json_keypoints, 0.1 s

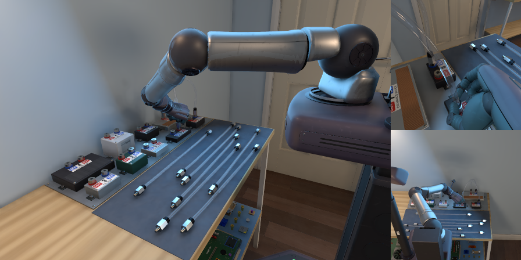R 641 -162 69, 41 -42 -81, -72 -69 0, 1, tips 17 33 109, 19 53 106, 6 45 63, -10 43 56, -22 42 51. Base. Camera 86 650 451, 46 -79 -40, -87 -49 -3
{"arm": {"points": [592.1, -111.5, 166.7, 648.3, -154.8, 69.3, 633.1, -169.3, 69.3], "thumb": [17.4, 32.9, 108.9], "index": [19.2, 53.1, 106.3], "middle": [6.3, 44.7, 62.8], "ring": [-10.1, 43.4, 55.8], "little": [-21.8, 41.6, 51.0]}, "base": [0.0, 0.0, 0.000]}

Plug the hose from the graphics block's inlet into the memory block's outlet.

{"arm": {"points": [592.5, -111.2, 170.6, 648.5, -155.0, 73.4, 633.7, -169.1, 73.4], "thumb": [21.5, 60.5, 86.6], "index": [25.2, 27.6, 87.8], "middle": [6.3, 44.5, 62.9], "ring": [-10.4, 43.0, 55.9], "little": [-21.4, 41.6, 51.0]}, "base": [0.1, 0.0, 0.000]}
